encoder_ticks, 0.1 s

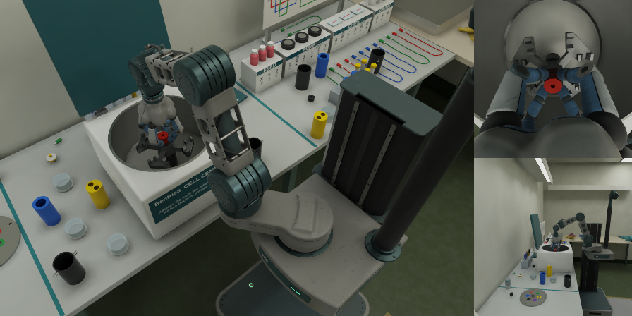R joints 53 37 15 108 0 57 143, 165 -495 199, 0 0 -100, -61 79 0, 28, tips 0 -23 157, 23 0 156, 0 24 157, -24 0 156. Torso joints 591. Base. Camera 494 269 1053, -40 -50 -77, -77 64 -1
2646,2465,2219,3276,2052,2696,3671,28,0,-23,157,23,0,156,0,24,157,-24,0,156,591,0,0,2048

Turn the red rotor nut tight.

2646,2467,2219,3275,2049,2699,3687,32,0,-26,157,26,0,156,0,27,156,-27,0,156,591,0,0,2048
